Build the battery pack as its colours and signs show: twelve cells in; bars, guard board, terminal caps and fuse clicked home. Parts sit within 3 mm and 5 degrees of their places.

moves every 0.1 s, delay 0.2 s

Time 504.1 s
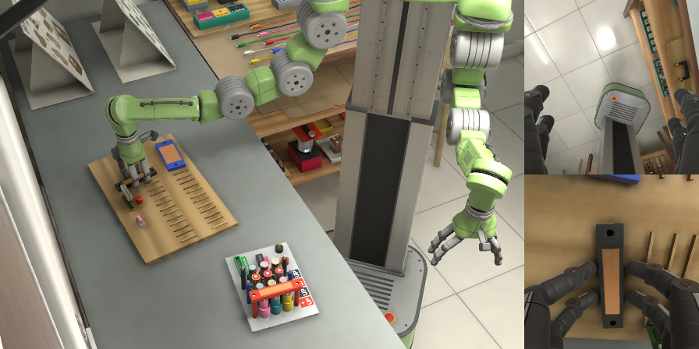C545 R404850603500600500558500419024t519480646i518520647m482521647r482479647e479791622 L617817502500600500400500500126t518574647i518426647m482426647r482574647e627780574

R501500501t499523489i500466482m500466482r500533482
Rt500525487i500465480m500465480r500536480
Ri500466481m500465481
Rt500524488
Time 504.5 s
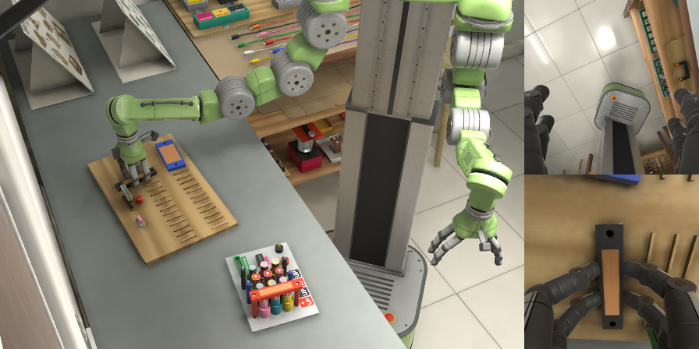C545 R404850604500600500558500419019t518482646i518517646m482517646r482482646e479791622 L617817502500600500400500500126t518574647i518426647m482426647r482574647e627780574

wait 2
R502494500
R503488500
R511481495
R522477490500501500500
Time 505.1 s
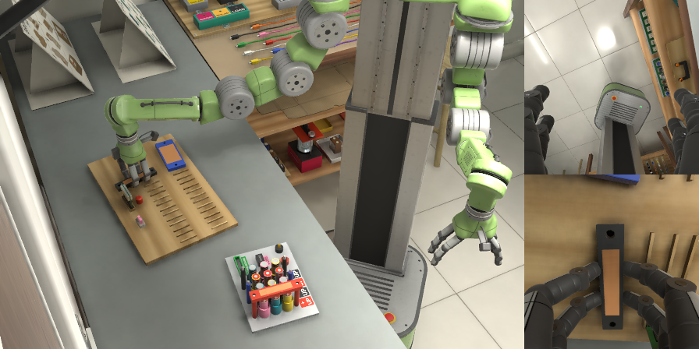C545 R405849603500600500558500419019t518483645i518518646m482517646r482482646e480791622 L617817502500600500400500500126t518574647i518426647m482426647r482574647e627780574

R536476482500502500500e525509495
R547478477500503500500e532511494
R553480472500503499500
R554482469500504499500
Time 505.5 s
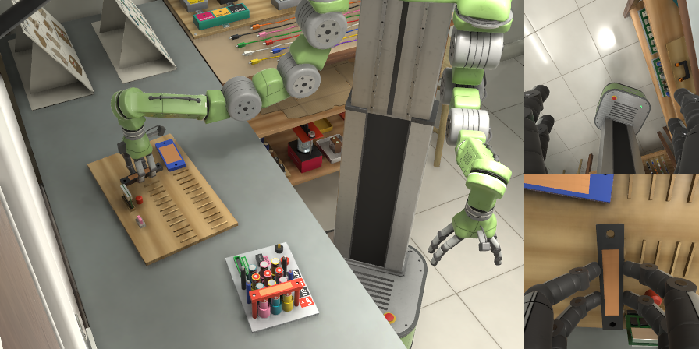C545 R415840598499600500557501418019t518483645i518518646m482517646r482482646e490794620 L617817502500600500400500500126t518574647i518426647m482426647r482574647e627780574

R552486465500504499500
R549487462500504499500 L501499501
R547489459500504499500
R547491457500505498500
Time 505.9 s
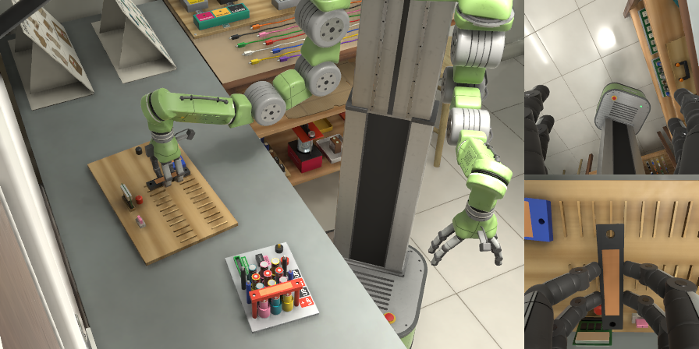C545 R437833584499600500552501415019t518483645i518518646m482517646r482482646e504793618 L617817502500600500400500500126t518574647i518426647m482426647r482574647e627780574

R547491455499505498500
R546491455499505499500
R546491455500504499500
R547491456500504499500
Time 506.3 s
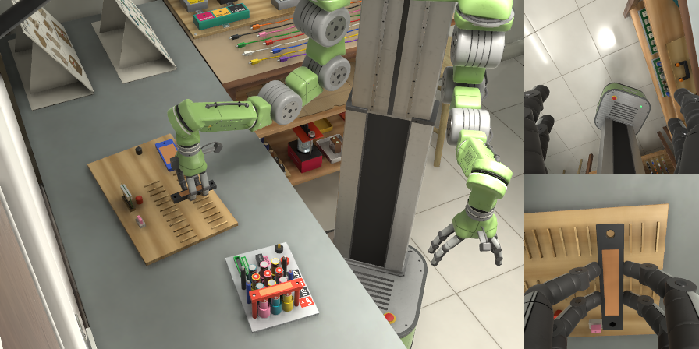C545 R456830566499600500546500411019t518483645i518518646m482517646r482482646e513789614 L617817502500600500400500500126t518574647i518426647m482426647r482574647e627780574

R546490456499505500500
R545491456499505500500
R542493455499504499500
R538497455499504499500
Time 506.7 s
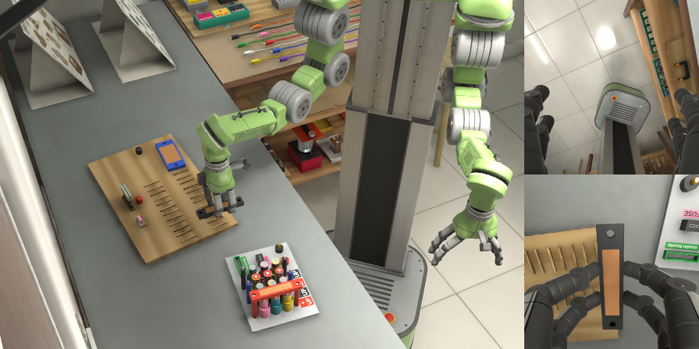C545 R475826547499600500540501408019t518483645i518518646m482517646r482482646e518784607 L618817502500600500400500500126t518574647i518426647m482426647r482574647e627780574

R532500454499504499500
R527502453499503500500
R524503454499503500500
R522504458
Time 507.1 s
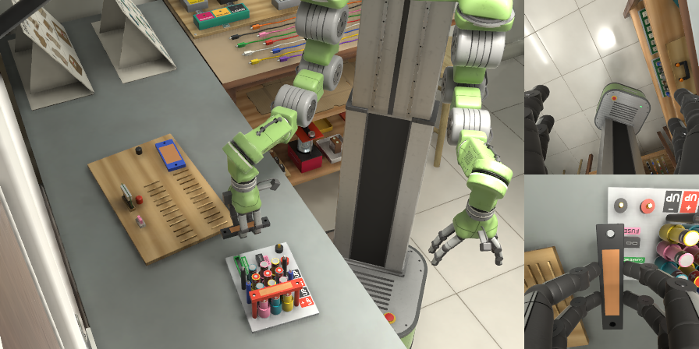C545 R490825528500600501535501406019t518483645i518518646m482517646r482482646e520780595 L618817502500600500400500500126t518574647i518426647m482426647r482574647e627780574

R517503468499502500500
R511501480
R505500491
hold
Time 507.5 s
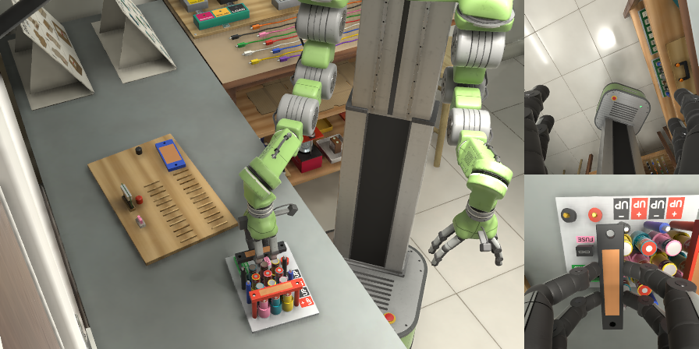C545 R498827512499600501532501405019t518483645i518518646m482517646r482482646e521777584 L618817502500600500400500500126t518574647i518426647m482426647r482574647e627780574

R500499501
hold
hold
Ri499465481m499466481r499534481
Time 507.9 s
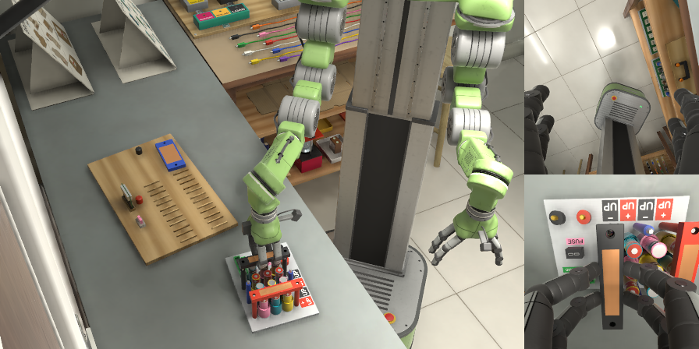C545 R499827510500600500532500405019t518483645i518518646m482517646r482482646e521777583 L618817502500600500400500500126t518574647i518426647m482426647r482574647e627780574

hold
R499499502
hold
hold
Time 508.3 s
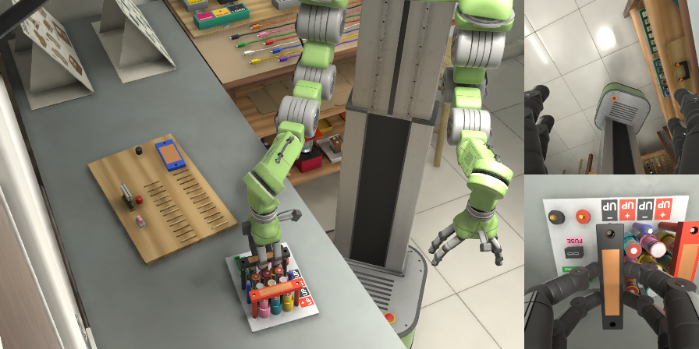C545 R499827510500600500532500405019t518483645i518517646m482517646r482483646e521777583 L618817502500600500400500500126t518574647i518426647m482426647r482574647e627780574

hold
R500501501
R500503501500500499500
R500505501
R500506501
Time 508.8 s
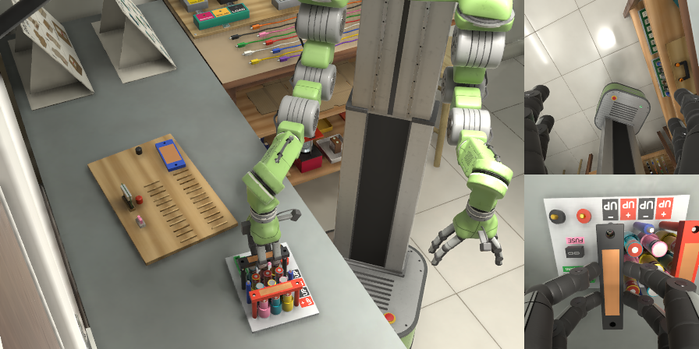C545 R498828510500600500532500405019t518483645i518517646m482517646r482483646e521777583 L618817502500600500400500500126t518574647i518426647m482426647r482574647e627780574

R500507502
R501507502
R501507502
R500506501
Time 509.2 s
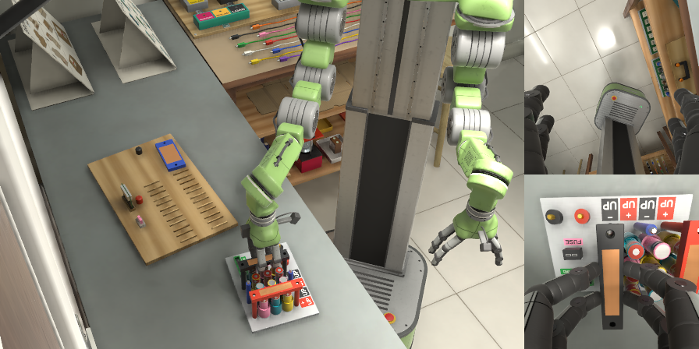C545 R498830510500600500532500405019t518483645i518517646m482517646r482482646e521778584 L618817502500600500400500500126t518574647i518426647m482426647r482574647e627780574

R500502500
R500502501
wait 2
R500504501i499465481m499466482r499534482
R500507502501501500500
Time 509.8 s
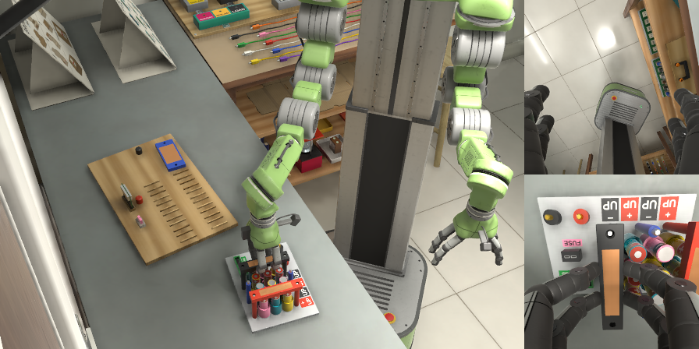C545 R499832510500600500532500405019t518483645i518517646m482517645r482482645e521779584 L618817502500600500400500500126t518574647i518426647m482426647r482574647e627780574

R501512503
R501517504502500499500
R501520504m500465481r500535481
R501522504
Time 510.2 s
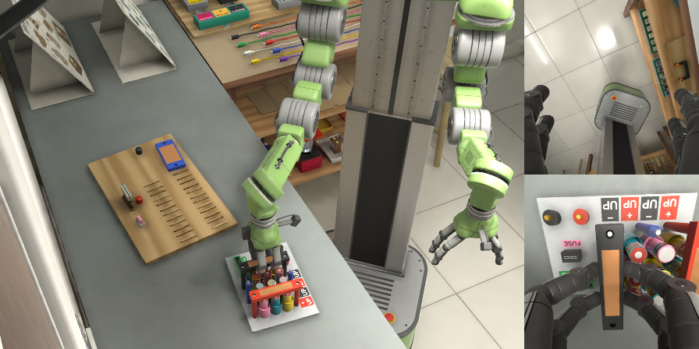C545 R499832511500600500531500405019t518483645i518517645m482517645r482483645e521779583 L618817502500600500400500500126t518574647i518426647m482426647r482574647e627780574

hold
hold
R501518504
R501514504
R501508503
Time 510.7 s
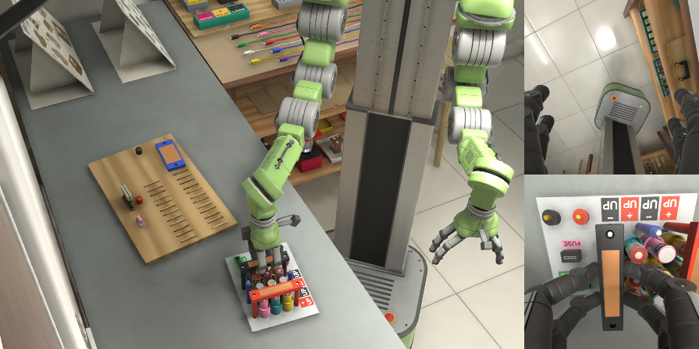C545 R499832510500600500531500405019t518483645i518517645m482517645r482483645e521779583 L618817502500600500400500500126t518574647i518426647m482426647r482574647e627780574

R500501502501500500500
R500497501500500500500
R500495501
R500494501499500500500
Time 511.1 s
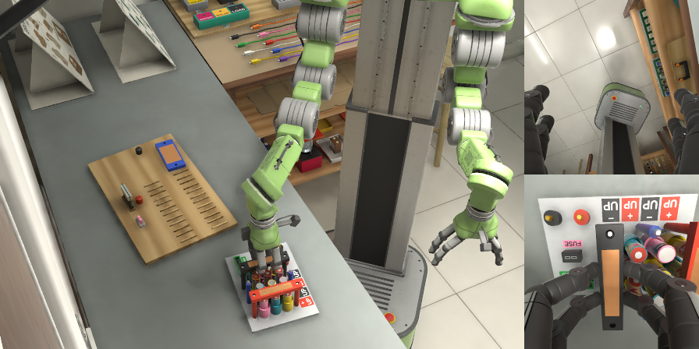C545 R499832510501600501531501405019t518482645i518517645m482517645r482482645e521778583 L618817502500600500400500500126t518574647i518426647m482426647r482574647e627780574

hold
hold
R500497501t500519492i500473487m500473487r500528487
R500499501t500506498i500490497m500490497r500510497
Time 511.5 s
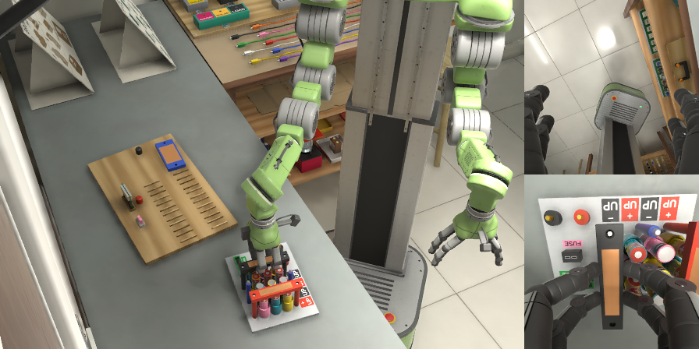C545 R499832510501600501531500405019t518482645i518517646m482517646r482482646e521779584 L618817502500600500400500500126t518574647i518426647m482426647r482574647e627780574

Rt500499500i500501500m500501500r500499500
R500500501t500499500i500501500m500501500
Rt500499500i500501500m500501500r500499500
R500499501t500498500i500502500m500502500r500499500
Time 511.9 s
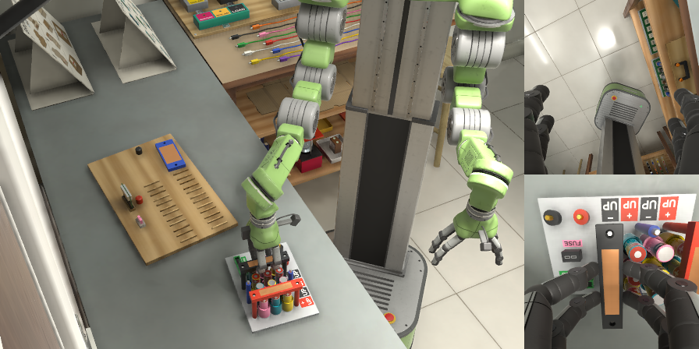C545 R499832510500600500531500405024t518480646i518519646m482519646r482480646e521779584 L618817502500600500400500500126t518574647i518426647m482426647r482574647e627780574

R500495501r500499500
R499490503r500499499
R494485512t500501499
R488485523t500499500i500503500m500503500r500497500
R480490538500499500500t500492501i500509500m500509500r500491501
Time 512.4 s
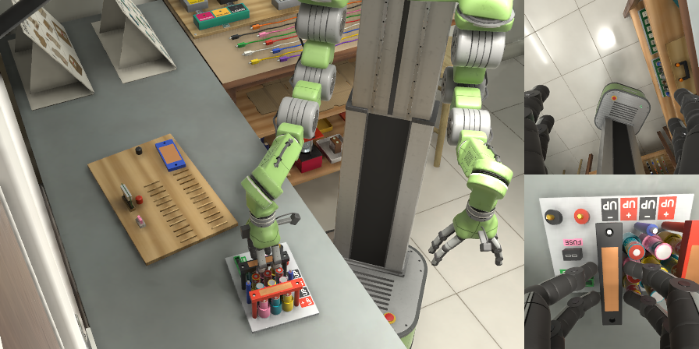C545 R498829511501600500531500405027t518478646i518521646m482521646r482479646e521777585 L618817502500600500400500500126t518574647i518426647m482426647r482574647e627780574

R472497549t500485501i500515500m500515500r500485501
R468501556501498500500t500481500i500518500m500518500r500482500
R466503558t500481500i500519500m500519500r500481500
R466504559501498500500t500482500i500520500m500520500r500481500
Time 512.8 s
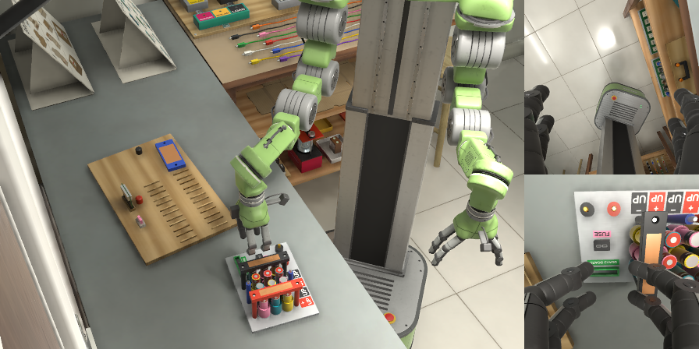C545 R489826527500600499532499405047t518468646i518531646m482531646r482469647e519780598 L618817502500600500400500500126t518574647i518426647m482426647r482574647e627780574

R466504559t500482500i500520500m500520500r500481500
R466504559501499500500t500482500i500519500m500519500r500481500e498512528
R466504558501499500500t500482500i500519500m500519500r500481500
R466504558501498500500t500486501i500518499m500518499r500481499
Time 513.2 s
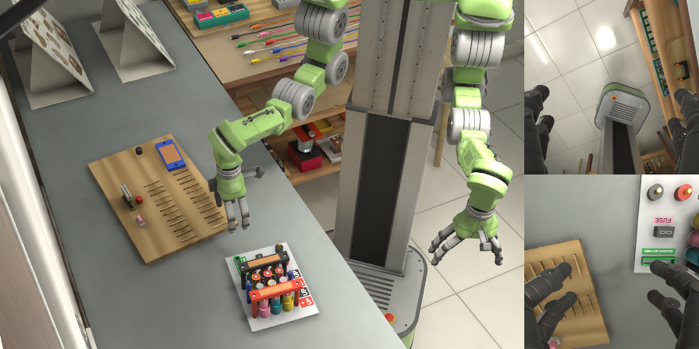C545 R474827551500600499535499406094t518445646i518555647m482555647r482446647e519784613 L618817502500600500400500500126t518574647i518426647m482426647r482574647e627780574

R466503559t500487499i500514498m500513498r500486498
R467505559501498500500t500496499i500507498m500507498
R467505558t500495498
R468507556501499501500
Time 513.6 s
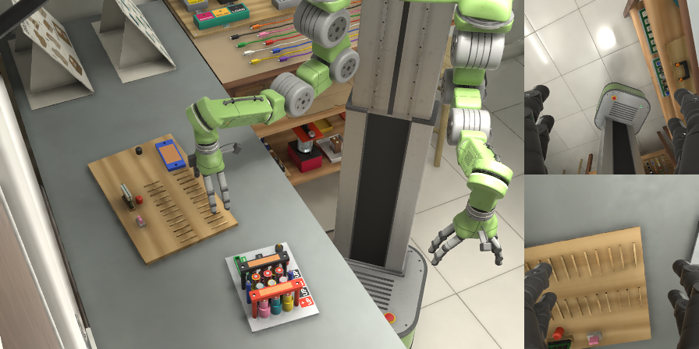C545 R460828575501600499537499407126t519426646i518576646m482575646r482424646e518787622 L618817502500600500400500500126t518574647i518426647m482426647r482574647e627780574

R469509554501499501500
R470512552501498501500
R471515550
R472516549t500501500
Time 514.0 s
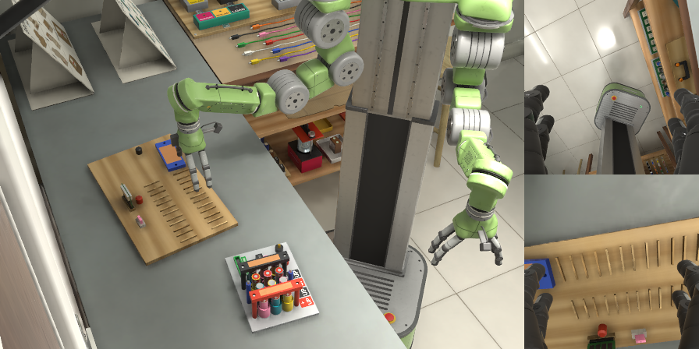C545 R446832597501600499539499408126t519422645i518577645m482577645r482423645e514791627 L618817502500600500400500500126t518574647i518426647m482426647r482574647e627780574

R472516548501499501500
R474516546
R476515543500499501500
R481511533500499501500
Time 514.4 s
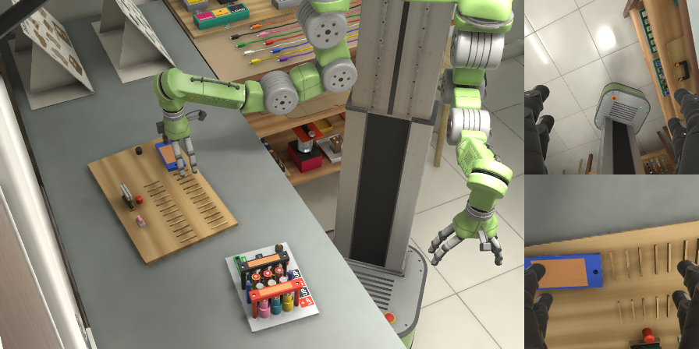C545 R434838617501600500540499409126t519423645i518577645m482577645r482423645e507795631 L617817502500600500400500500126t518574647i518426647m482426647r482574647e627780574

R488507522
R495504511
hold
R501499500
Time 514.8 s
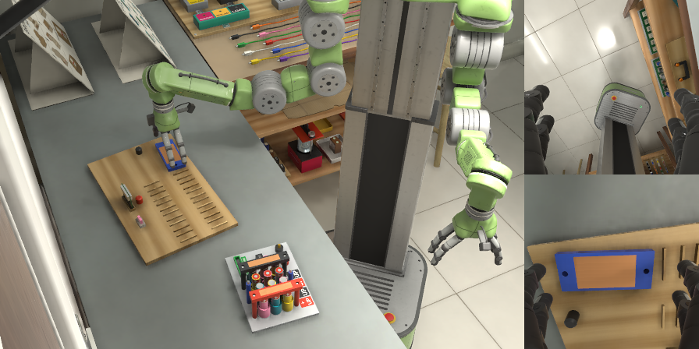C545 R427843629500600499541499409126t519423645i518577645m482577645r482423645e502796634 L617817502500600500400500500126t518574647i518426647m482426647r482574647e627780574

hold
hold
hold
hold
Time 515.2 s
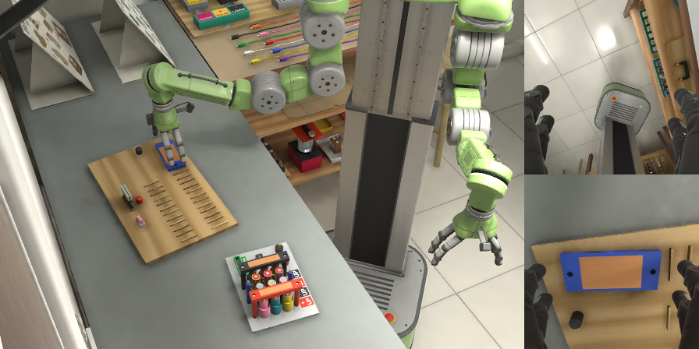C545 R427843630500600500541500409126t519423645i518577645m482577645r482423645e502796634 L617817502500600500400500500126t518574647i518426647m482426647r482574647e627780574

R502499500
hold
hold
hold
R501503501
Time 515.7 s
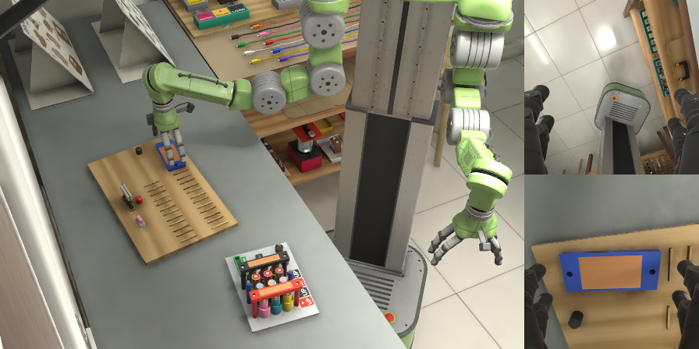C545 R427843629500600500541500409126t519423645i518577645m482577645r482423645e502797634 L617817502500600500400500500126t518574647i518426647m482426647r482574647e627780574

R501508502
R501513502
R501515501
R501512501
R501507501t500504501i500498501m500498501r500504501
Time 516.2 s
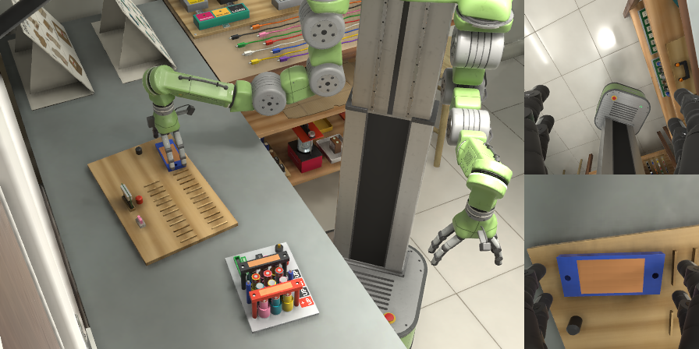C545 R427847630500600500541500409126t519423645i518577645m482577645r482423645e503799634 L617817502500600500400500500126t518574647i518426647m482426647r482574647e627780574

R501503501t500509502i500492502m500492502r500509502
Rt500512502i500489502m500489502r500512502
Rt500506500r500506500
Rt500499500m500499500r500499499
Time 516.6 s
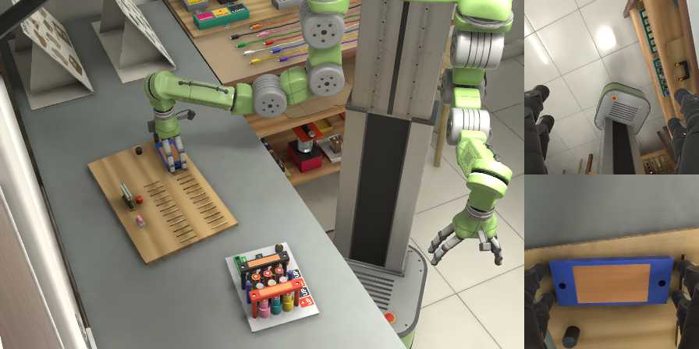C545 R427850630500600500541500409126t519429646i518575645m482574646r482429647e503800634 L617817502500600500400500500126t518574647i518426647m482426647r482574647e627780574

R501501501m500497501r500501500
Rt500510503i500480505m500481504r500519504
Rt500524505i500461506m500462505r500537504
Rt500532504i500447503m500448502r500550501
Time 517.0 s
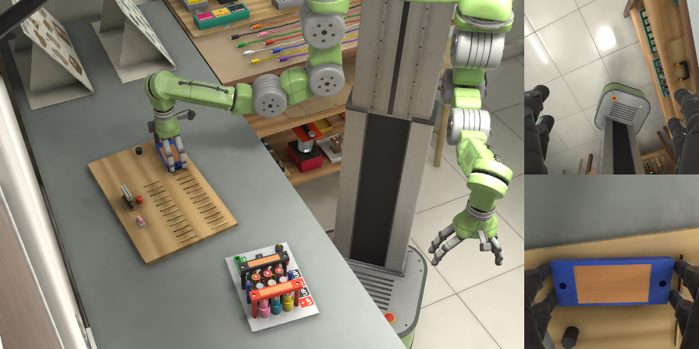C545 R427850629500600499541499409126t519430646i518573645m482571646r482431646e503800634 L617817502500600500400500500126t518574647i518426647m482426647r482574647e627780574

Rt500530503i500448502m500447501
hold
R501500501i500450502
R501496501
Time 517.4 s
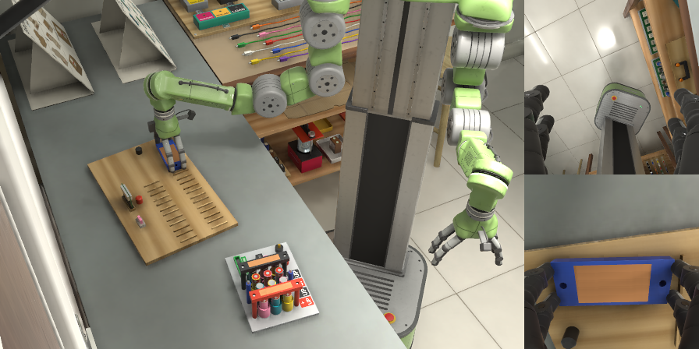C545 R427850630500600500541500409120t519433648i518569646m482569646r482434647e503800634 L618817502500600500400500500126t518574647i518426647m482426647r482574647e627780574

R502490499500499500500
R506479491500496500500
R512471481501493500500
R519467468500490500500
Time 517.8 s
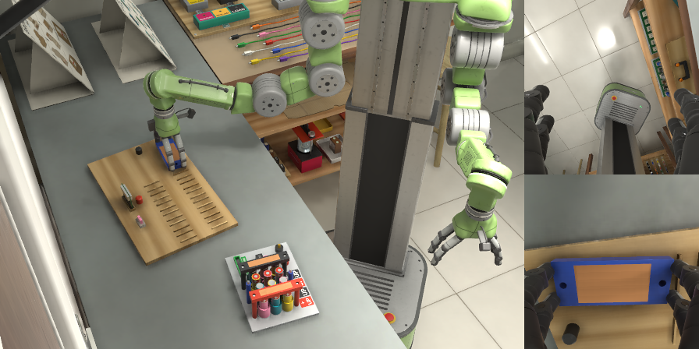C545 R428846628500600500543499410120t518433648i518569646m482569646r482433647e503798634 L617817502500600500400500500126t518574647i518426647m482426647r482574647e627780574

R525467458500487500500i500451502m500449501
R529472452500484500500
R531478448500483500500e518484488
R532485446499482499500
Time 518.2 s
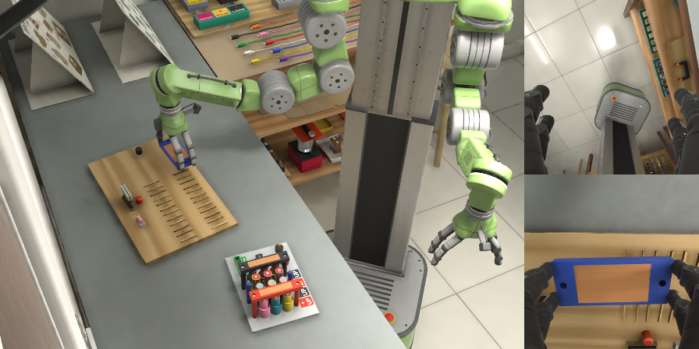C545 R437833612500600501559501419120t518433648i518569646m482569646r482433647e509793629 L617817502500600500400500500126t518574647i518426647m482426647r482574647e627780574

R533489445499482499500
R533493445499482499500
R533492444499482499500e506499485
R533492443499482499500
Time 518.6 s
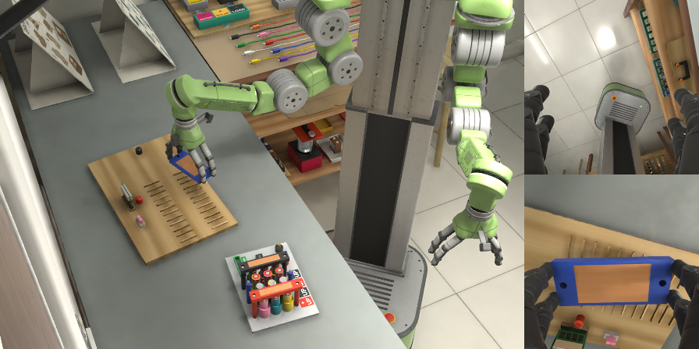C545 R451829589500600501577501437120t518433648i518569646m482569646r482433647e516788624 L617817502500600500400500500126t518574647i518426647m482426647r482574647e627780574

R533492443499482500500t500529502i500452502r500547500
R533491444499481500500
R533492445500481499500
R533492445500482499500t500529503i500453503m500450502r500547501
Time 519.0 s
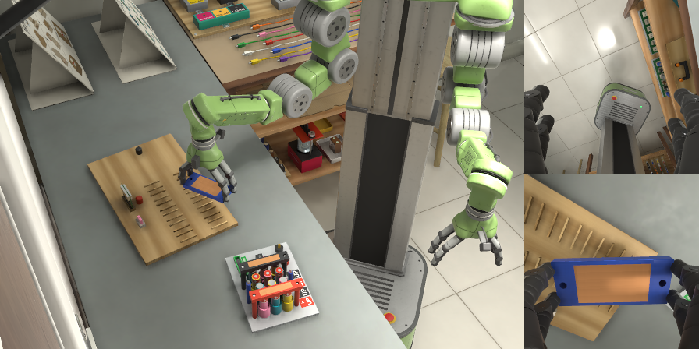C545 R464826566499600500591501459120t518433648i518569646m482569646r482433647e517787616 L617817502500600500400500500126t518574647i518426647m482426647r482574647e627780574

R533492444499482500500t500528503i500454503m500452502r500546501
R533492444498482500500
R533492444499482499500t500527503i500456503m500453502r500544501
R533493445499482499500
